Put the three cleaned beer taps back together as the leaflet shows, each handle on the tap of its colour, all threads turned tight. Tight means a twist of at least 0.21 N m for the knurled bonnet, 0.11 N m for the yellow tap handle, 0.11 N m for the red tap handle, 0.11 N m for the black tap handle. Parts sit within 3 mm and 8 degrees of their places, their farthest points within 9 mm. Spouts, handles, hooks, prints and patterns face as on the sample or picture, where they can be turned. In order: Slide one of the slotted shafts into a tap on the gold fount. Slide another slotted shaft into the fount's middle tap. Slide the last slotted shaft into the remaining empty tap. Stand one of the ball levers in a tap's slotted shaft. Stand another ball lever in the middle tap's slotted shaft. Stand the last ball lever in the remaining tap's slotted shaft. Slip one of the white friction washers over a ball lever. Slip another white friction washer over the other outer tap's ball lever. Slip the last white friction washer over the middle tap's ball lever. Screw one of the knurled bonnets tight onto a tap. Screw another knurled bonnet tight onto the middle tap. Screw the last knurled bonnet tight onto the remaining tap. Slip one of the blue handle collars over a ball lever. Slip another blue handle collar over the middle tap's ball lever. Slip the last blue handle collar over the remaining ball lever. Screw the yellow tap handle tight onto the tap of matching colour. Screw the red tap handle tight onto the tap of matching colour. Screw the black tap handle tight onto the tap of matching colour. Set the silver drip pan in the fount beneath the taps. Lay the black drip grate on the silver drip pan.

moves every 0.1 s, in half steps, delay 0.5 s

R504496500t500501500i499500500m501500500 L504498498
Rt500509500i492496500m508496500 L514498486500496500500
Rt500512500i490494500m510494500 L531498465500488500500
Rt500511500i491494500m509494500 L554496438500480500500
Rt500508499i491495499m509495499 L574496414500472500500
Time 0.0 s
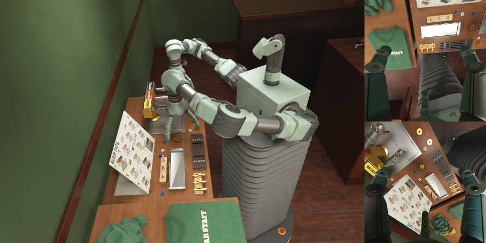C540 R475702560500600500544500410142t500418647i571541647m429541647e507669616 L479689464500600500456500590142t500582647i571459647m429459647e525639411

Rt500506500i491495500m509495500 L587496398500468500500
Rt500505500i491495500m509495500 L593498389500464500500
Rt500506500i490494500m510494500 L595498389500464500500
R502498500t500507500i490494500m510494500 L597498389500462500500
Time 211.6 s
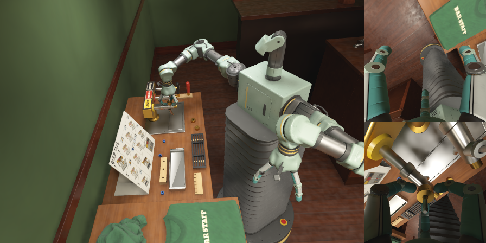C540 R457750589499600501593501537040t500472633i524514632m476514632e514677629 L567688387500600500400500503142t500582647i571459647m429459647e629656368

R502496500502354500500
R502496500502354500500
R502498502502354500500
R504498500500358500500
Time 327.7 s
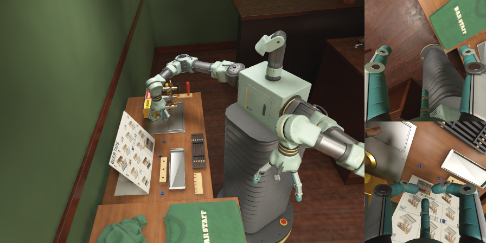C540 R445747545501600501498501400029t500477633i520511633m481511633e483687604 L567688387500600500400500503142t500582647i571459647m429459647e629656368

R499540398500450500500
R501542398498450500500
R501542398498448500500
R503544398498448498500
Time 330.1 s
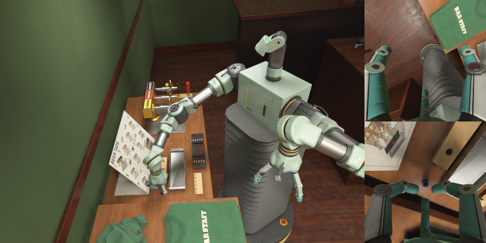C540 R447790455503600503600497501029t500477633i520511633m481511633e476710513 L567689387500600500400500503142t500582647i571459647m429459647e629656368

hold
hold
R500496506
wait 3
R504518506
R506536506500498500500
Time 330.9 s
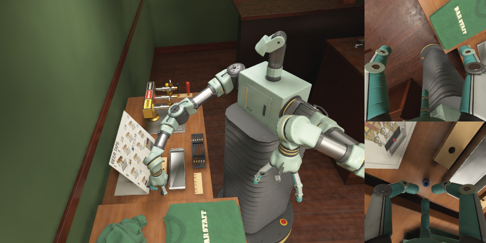C540 R447790454502600503600498501029t500477633i520511633m481511633e477710513 L567689387500600500400500503142t500582647i571459647m429459647e629656368

R508548506
R506546504
R504538504
R504528504
R502514504
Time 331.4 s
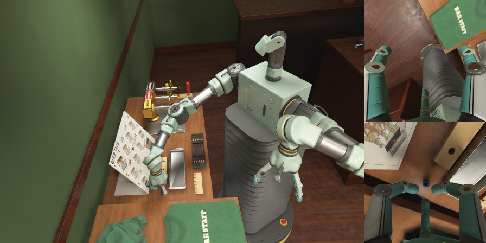C540 R447791454502600502600498501029t500477633i520511633m481511633e477710513 L567689387500600500400500503142t500582647i571459647m429459647e629656368

hold
R502500504
Rt500504500i496498500m504498500
Rt500505500
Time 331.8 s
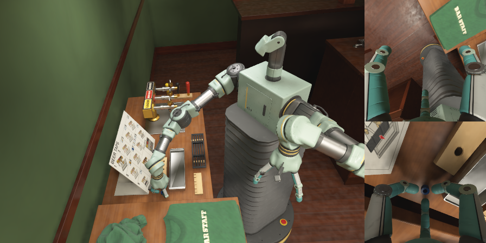C540 R447799455503600503600497502029t500477633i520511633m481511633e480715510 L567689387500600500400500503142t500582647i571459647m429459647e629656368

Rt500505500i495498500m505497500
Rt500504500i495497500m505497500
Rt500504500i496497500m505497500
Rt500504500i496497500m505497500
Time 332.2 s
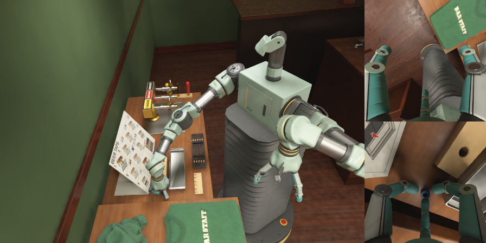C540 R447801455502600503600497502029t500477633i520511633m481511633e481716509 L567689387500600500400500503142t500582647i571459647m429459647e629656368

Rt500500499i498499499m502499499
Rt500502497i495498496m504498496
Rt500504496i493496494m506496494
Rm507496495
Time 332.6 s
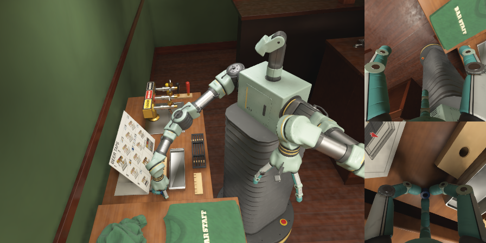C540 R447801455502600503600498502018t500483633i515509633m485508633e481716509 L567689387500600500400500503142t500582647i571459647m429459647e629656368

hold
Rm506497496
hold
hold
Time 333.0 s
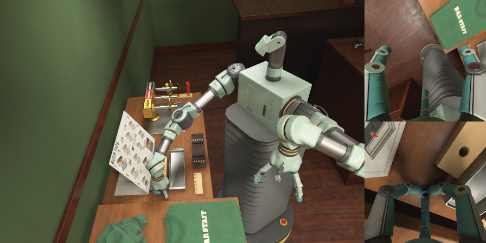C540 R447801455502600503600498502015t500484633i513507633m487507633e481716509 L567689387500600500400500503142t500582647i571459647m429459647e629656368

R502476504
R500454508
R497426528
R493412552
R490406582
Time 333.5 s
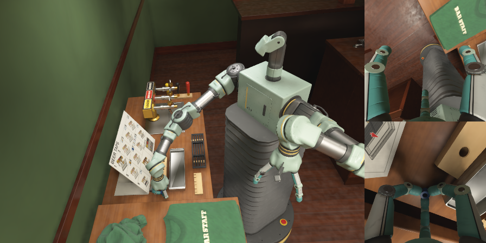C540 R447801455502600503600498502013t500484632i513507632m488506632e481716509 L567689387500600500400500503142t500582647i571459647m429459647e629656368

R493412604
R497418620
R499424626
R504430630498500500500
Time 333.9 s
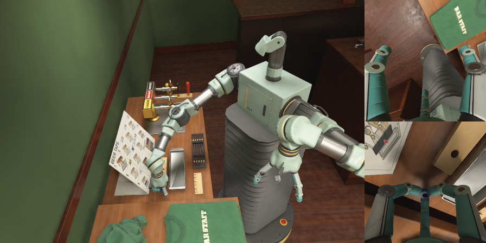C540 R447792458502600503600498502013t500484632i513507632m488506632e475711517 L567689387500600501400500503142t500582647i571459647m429459647e629656368

R506434632
R508436634
R510436634
R512438634
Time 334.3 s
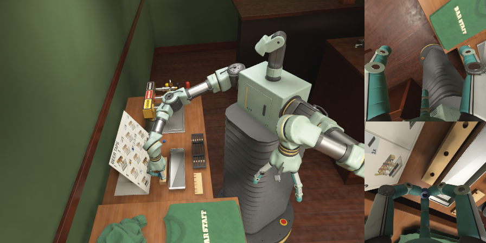C540 R445778475502600502600498502013t500484632i513507632m488506632e467702539 L567689387500600500400500503142t500582647i571459647m429459647e629656368

R514438634
R516440634
R516440634
R518442634500500500500
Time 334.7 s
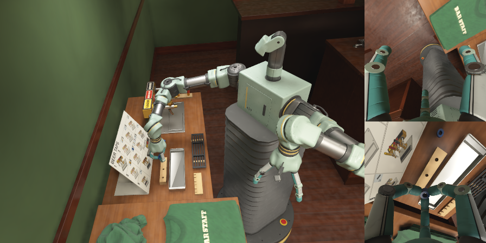C540 R445769494501600501600499502013t500484632i513507632m488506632e466697556 L567689387500600500400500503142t500582647i571459647m429459647e630657368

R518442634
R520444634
R520444634
R522444633498502500500
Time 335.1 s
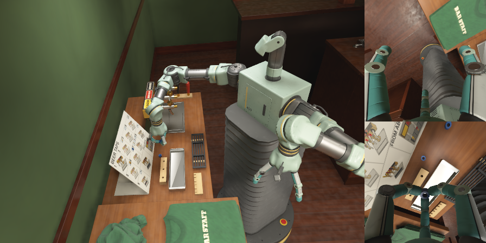C540 R447760515501600501600499502013t500484632i513507632m488506632e469690578 L567688387500600500400500503142t500582647i571459647m429459647e629657368

R522444633
R524446635
R524446635
R526448633
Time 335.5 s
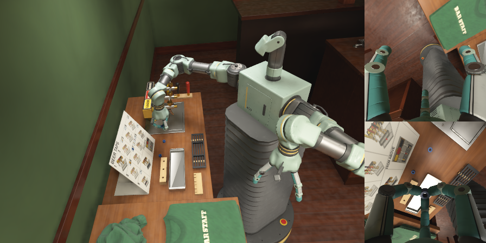C540 R449751537501600501600499502013t500484632i513507632m488506632e478684597 L567688387500600500400500503142t500582647i571459647m429459647e629657368

R526450631
R523458619
R521466605500500500500
R518478582
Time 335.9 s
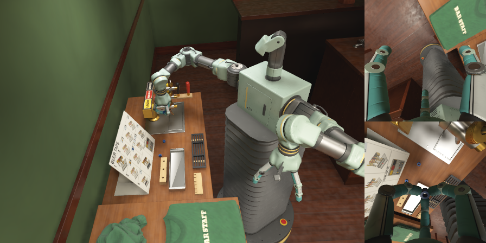C540 R452742559500600500600500502013t500484632i513507632m488506632e492680614 L567688387500600500400500503142t500582647i571459647m429459647e629656368

R514490560
R509496534
hold
hold
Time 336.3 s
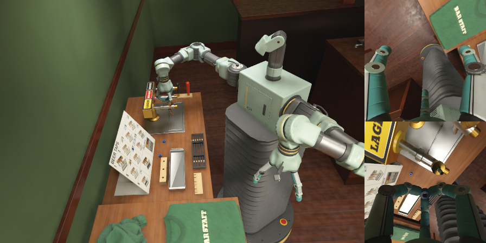C540 R455735580500600500600500502013t500484632i513507632m488506632e507679625 L567688387500600500400500503142t500582647i571459647m429459647e629656368

hold
hold
hold
hold
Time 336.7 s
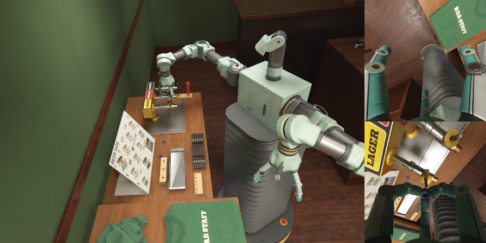C540 R457733589500600500600500502013t500484632i513507632m488506632e514679630 L567688387500600500400500503142t500582647i571459647m429459647e629656368

hold
hold
R504498498
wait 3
R504512500
R504524500
R504530500i494496496m506498497
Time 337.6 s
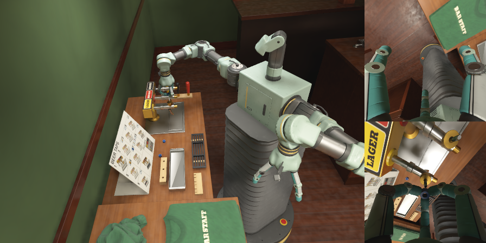C540 R457733589500600500600500502013t500484632i513507632m488506632e514679630 L567688387500600500400500503142t500582647i571459647m429459647e629656368

R504526500
R504526500
R504526500
R504534502
R502536500500500502500
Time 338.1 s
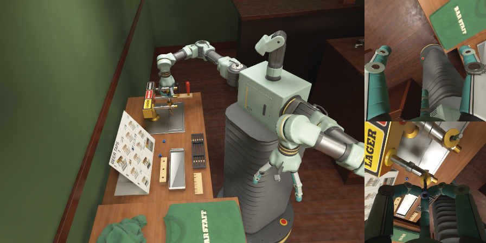C540 R457735589500600500600500502013t500484632i513507632m488506632e515679630 L567688387500600500400500503142t500582647i571459647m429459647e629656368

R502534500
R502526500
R504516500
hold
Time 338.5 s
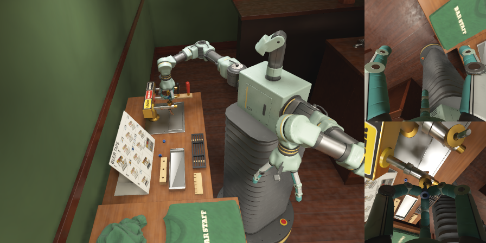C540 R457740589500600500600500502013t500484632i513507632m488507632e515679630 L567688387500600500400500503142t500582647i571459647m429459647e629656368

hold
hold
hold
hold
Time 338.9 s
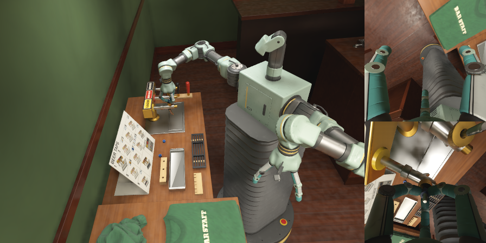C540 R457746589500600500600500502013t500484632i513507632m488507632e515679630 L567688387500600500400500503142t500582647i571459647m429459647e629656368

Rt500502499i497498498m503499498
Rt500500501i499500500m501500500
Rt500498500i501501500m499501500
Rt500497500i502501500m498501500
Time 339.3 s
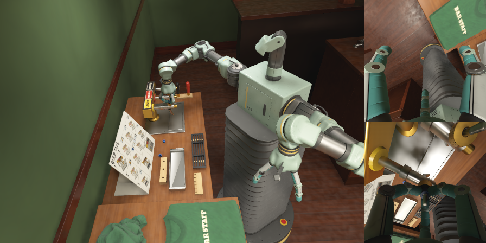C540 R458747589500600500600500502013t500484632i513507632m488507632e515679630 L567688387500600500400500503142t500582647i571459647m429459647e629656368

Rt500496500i503502500m497502500
Rt500495500i505503500m494503500
Rt500495501i505504501m494504501
Rt500495501i505503501m494504501
Ri503502501m497502500
Rt500497501m499500500
Ri501501501m501499500
Ri499500500
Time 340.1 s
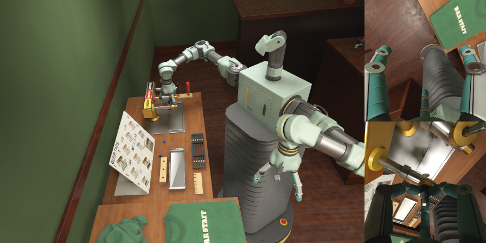C540 R458747589500600500600500502021t500480632i516509632m485508632e515679630 L567688387500600500400500503142t500582647i571459647m429459647e629656368

Rt500499502
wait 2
R502476502
R502452500t500499501e498502502
R500428498t500501500e498500500
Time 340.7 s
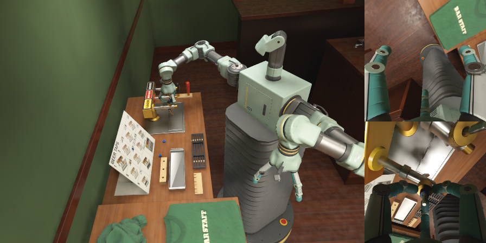C540 R458747589500600500600500502029t500476632i519511632m481511632e515679630 L567688387500600500400500503142t500582647i571459647m429459647e629656368

R500422490500502500500t500502499e490500496
R495442458500510500500e468498483
R490472422500516500500
R483514396500522500500
R479544389500524500500
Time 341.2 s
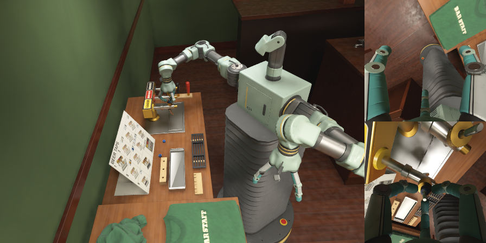C540 R458743589500600500600500502030t500476633i519511632m481511632e515679630 L567688387500600500400500503142t500582647i571459647m429459647e629656368

R477572395500526500500
R475590405500526500500
R474602419500526500500
R474612431500526500500
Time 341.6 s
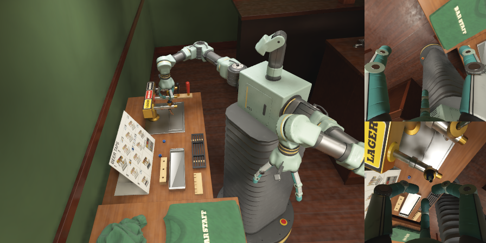C540 R456735582499600500600501496029t500477633i519511632m481511632e512679628 L567688387500600500400500503142t500582647i571459647m429459647e629656368

R474618443498526500500
R475624455498526502500e446536443
R475626467498526502500
R475626479500526502500
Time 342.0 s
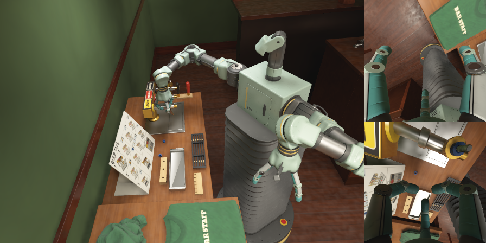C540 R452746565500600501598500482029t500477633i519511632m481511632e499680620 L567689387500600500400500503142t500582647i571459647m429459647e629656368

R480616491500524500500
R484600498500520500500
R488576502500516502500
R494554502500510502500
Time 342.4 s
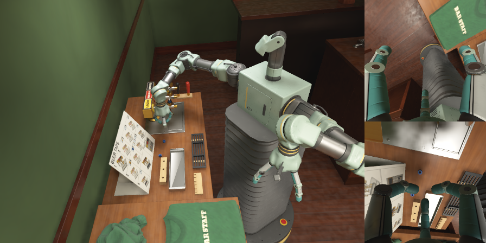C540 R448766555500600500595500468028t500477633i519511632m481511632e489685610 L567688387500600500400500503142t500582647i571459647m429459647e629656368

R498530502500506502500
hold
hold
hold
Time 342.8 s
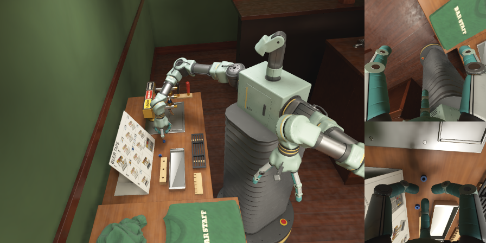C540 R444785553501600500590499456028t500477633i519511632m481511632e483692603 L567688387500600500400500503142t500582647i571459647m429459647e629657368

hold
hold
hold
R502516500
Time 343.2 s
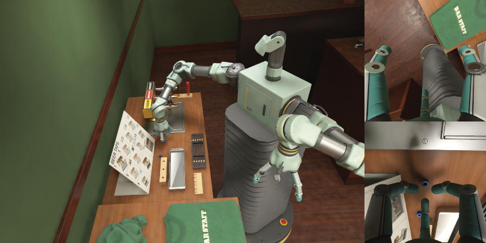C540 R443791554500600500588500452028t500477633i519511632m481511632e482696601 L567688387500600500400500503142t500582647i571459647m429459647e629657368

R502534500498502500500
R502546500
R502544500
R502536500
R502528502
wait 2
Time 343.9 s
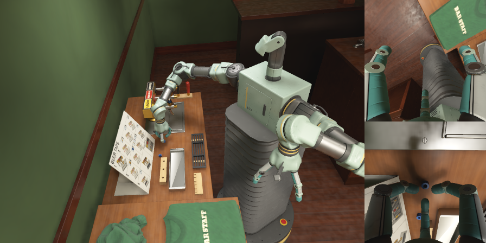C540 R443795554500600500588500452028t500477633i519511632m481511632e482698599 L567688387500600500400500503142t500582647i571459647m429459647e629657368

R502500500
Rt500504500i497498500m504498500
Rt500505500i496497500
Rm504498500
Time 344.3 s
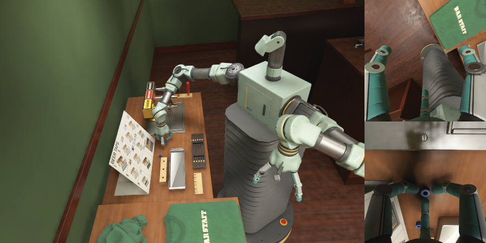C540 R443800554500600499587499452028t500477633i519511632m481511632e482701598 L567688387500600500400500503142t500582647i571459647m429459647e629657368

Rt500504500i496498500m504498500
Rt500504500i496498500m504498500
Rt500504500i496498500m504498500
Rt500499500i499500500m501500500
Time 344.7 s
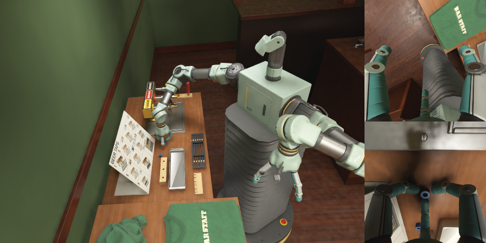C540 R443801554500600499587500452025t500479633i518511632m482510633e482701597 L567688387500600500400500503142t500582647i571459647m429459647e629657368

Rt500501498i497498497m503498497
Rt500503496i494496495m506497495
Rt500505497i493496495m507496495
hold
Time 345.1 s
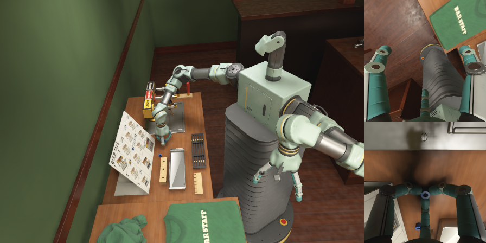C540 R443801554500600499587500452015t500485633i514508633m486508633e482701597 L567688387500600500400500503142t500582647i571459647m429459647e629657368

hold
R502478500
R502456498
R504422492
R506398486
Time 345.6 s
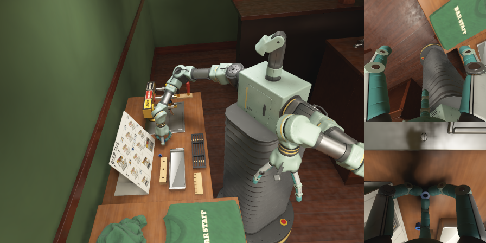C540 R443801554500600500587500452014t500485631i513507632m487507631e482701597 L567688387500600500400500503142t500582647i571459647m429459647e629657368

R508378486
R510366488
R512362498
R516360510
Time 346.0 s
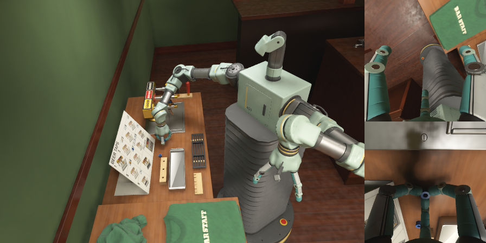C540 R443797553500600500587500452014t500485632i513507632m487507632e482699599 L567688387500600500400500503142t500582647i571459647m429459647e629657368

R517362526
R519366541
R522376561
R524384577
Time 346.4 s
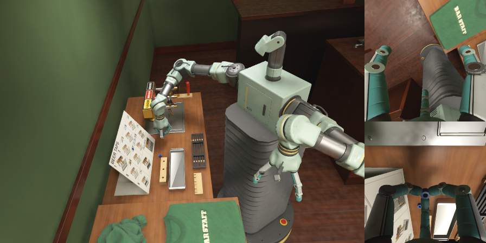C540 R444781551500600499588500452014t500485632i513507632m487507632e483692603 L567688387500600500400500503142t500582647i571459647m429459647e629657368

R527398593
R527410605
R525426615
R525438623
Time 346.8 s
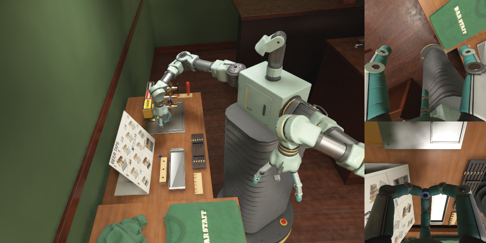C540 R446759554500600500588500452014t500485632i513507632m487507632e488684610 L567688387500600500400500503142t500582647i571459647m429459647e629657368

R524452629502500500500
R526462633e573502544
R526474635e571504538
R524482635e567504534
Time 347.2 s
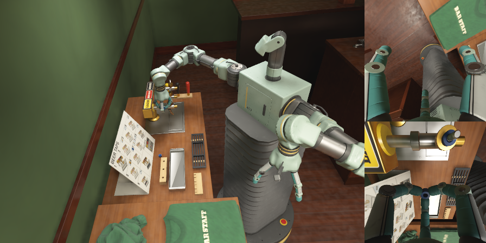C540 R450741568500600499588500452014t500485632i513507632m487507632e499680620 L567688387500600500400500503142t500582647i571459647m429459647e629657368

R521492623e557500524
R519500608e547500521
R514508580e532500513
R512512556e520502507
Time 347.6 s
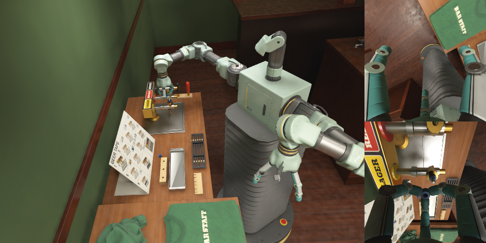C540 R453733589500600500588500452014t500485632i513507632m487507632e512679628 L567688387500600500400500503142t500582647i571459647m429459647e629657368

R507508532e510500504
Re504500502
hold
hold
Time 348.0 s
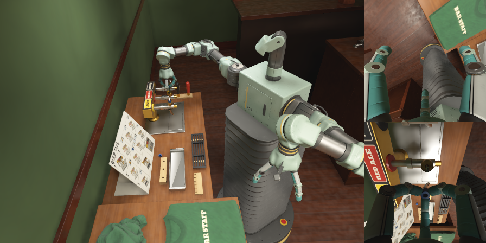C540 R456731609500600500588500452014t500485632i513507632m487507632e522679633 L567688387500600500400500503142t500582647i571459647m429459647e629656368

hold
hold
hold
R502512498
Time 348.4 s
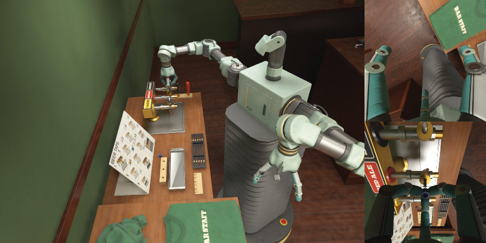C540 R457733617500600500588500452014t500485632i513507632m487507632e525679634 L567688387500600500400500503142t500582647i571459647m429459647e629656368

R502524496
R502530496
R502526496
R502526498
R502526500
R502532500
